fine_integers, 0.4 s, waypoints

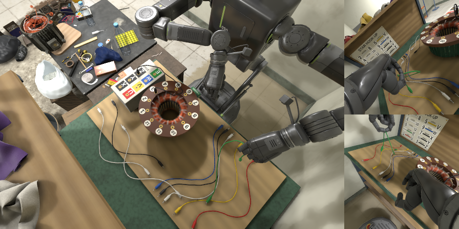R 303 153 154, -12 32 -94, 94 34 0, 15, tips 17 26 106, 17 67 107, 6 44 74, -10 40 66, -22 39 59. L 435 370 215, 18 -14 -97, -92 34 -21, 0, tips 18 -40 106, 19 -51 107, 7 -45 63, -10 -43 56, -22 -42 51. Base. Camera 687 294 832, -23 -29 -93, -74 67 -2
30278,15326,15386,-16271,-23268,-2882,1451,1724,2616,10606,1720,6749,10748,624,4385,7418,-990,4019,6569,-2167,3884,5926,43517,36999,21458,-17346,25149,-3296,0,1835,-4029,10629,1930,-5085,10724,680,-4469,6255,-999,-4304,5591,-2179,-4172,5112,0,0,0

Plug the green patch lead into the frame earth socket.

30255,15314,15395,-16271,-23267,-2881,1459,1719,2616,10606,1708,6735,10738,622,4394,7436,-997,3992,6516,-2145,3886,5931,35047,26583,28328,-11999,27685,-4465,0,1969,-5721,9440,2297,-3497,9547,679,-4471,6246,-1010,-4331,5569,-2120,-4100,5133,-3,5,1
